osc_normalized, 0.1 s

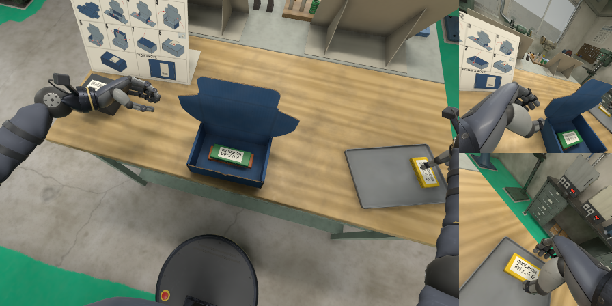R 633 -609 914, 0 0 -100, 34 -94 0, 63, tips 15 8 125, 21 86 126, 4 86 126, -13 87 122, -27 89 109. L 543 253 1036, 3 -88 -47, -100 -3 0, 26, tips 15 -26 124, 21 -67 125, 4 -67 125, -13 -68 121, -27 -70 109. Base. Camera 254 -60 1527, 37 11 -92, 28 -96 -1

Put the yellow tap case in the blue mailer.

[0.000, 0.002, -0.059, 0.000, 0.000, 0.000, -0.33, 0.000, 0.000, 0.000, 0.000, 0.000, 0.000, 0.000, 0.000, 0.000, 0.000, 0.000, 0.000, 0.000, 0.000, 0.000, 0.000, 0.000, 0.000, 0.000, 0.000, 0.000, 0.46, 0.000, 0.000, 0.000, 0.000, 0.000, 0.000, 0.000, 0.000, 0.000, 0.000, 0.000, 0.000, 0.000, 0.000, 0.000, 0.000, 0.000, 0.000]
